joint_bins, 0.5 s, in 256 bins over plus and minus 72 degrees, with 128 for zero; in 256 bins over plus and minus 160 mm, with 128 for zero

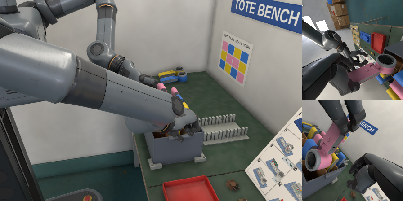R joints 17 116 -45 119 -119 -2 -140, 488 -330 964, 33 11 -94, 89 29 35, 18, tips 17 29 123, 25 64 124, 6 64 124, -13 41 66. L joints 111 26 -109 120 3 -55 49, 444 -218 1067, 90 -13 -41, 15 99 3, 34, tips 17 -21 124, 26 -72 125, 6 -71 124, -14 -43 56. Torso joints 673. Base. Camera 205 -813 1403, 29 81 -50, 94 -34 -1

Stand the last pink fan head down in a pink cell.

128 128 128 128 128 128 128 48 128 128 128 128 128 128 128 128 128 128 128 128 117 120 121 120 115 125 132 51 128 128 128 128 128 128 128 128 128 128 128 128 128 128 128 128
